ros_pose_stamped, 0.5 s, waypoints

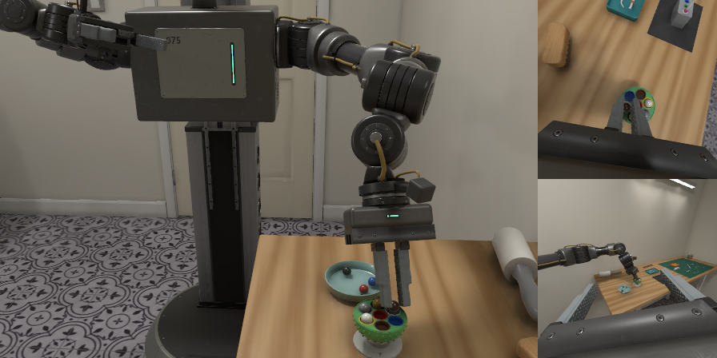R 442 -46 360, 50 86 -7, 85 -47 25, 110. L 771 378 70, 52 9 -85, 16 -99 0, 13. Camera 1322 260 474, -92 -8 -39, -8 100 -2
right_pose: {position: {x: 0.4420, y: -0.0456, z: 0.3601}, orientation: {x: -0.582, y: -0.443, z: -0.629, w: 0.262}}
right_gripper: {position: 0.1100}
left_pose: {position: {x: 0.7713, y: 0.3785, z: 0.0697}, orientation: {x: -0.959, y: -0.078, z: -0.273, w: 0.023}}
left_gripper: {position: 0.0133}

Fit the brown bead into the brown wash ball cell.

right_pose: {position: {x: 0.4417, y: -0.0458, z: 0.3603}, orientation: {x: -0.582, y: -0.443, z: -0.629, w: 0.262}}
left_pose: {position: {x: 0.7991, y: 0.3617, z: 0.0768}, orientation: {x: -0.948, y: -0.154, z: -0.275, w: 0.045}}
left_gripper: {position: 0.0003}
